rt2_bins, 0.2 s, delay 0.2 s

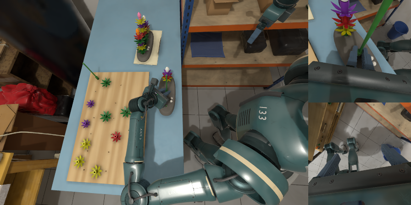R 307 -282 200, 0 0 -100, 0 -100 0, 110. L 437 138 47, 4 -76 -65, -100 -6 0, 13. Base. Camera 234 335 681, 30 -17 -94, -68 -73 -9

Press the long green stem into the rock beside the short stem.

0 128 128 128 128 128 128 0 128 128 123 128 128 128 254 128 128 128
